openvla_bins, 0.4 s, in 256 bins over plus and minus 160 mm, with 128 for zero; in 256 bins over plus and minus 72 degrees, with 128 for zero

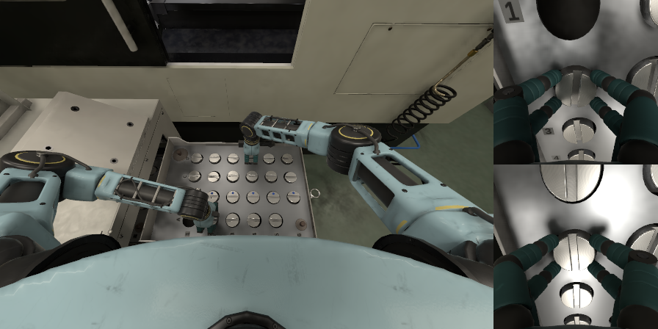R 20 -32 757, 0 47 88, -3 88 -47, 32, tips 19 -26 131, 19 22 130, -19 22 131, -19 -26 131. L -140 208 630, 0 46 89, 9 -88 46, 30, tips 19 23 130, 19 -23 131, -19 -25 131, -19 25 131. Base. Head 0 62. Camera 697, 0 -47 -88

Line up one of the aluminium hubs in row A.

128 129 130 128 130 132 40 128 128 128 128 128 128 128 128 128 128 128 128 127 129 129 128 124 121 35 128 128 128 128 128 128 128 128 128 128 128 128 128 128 128 128 128
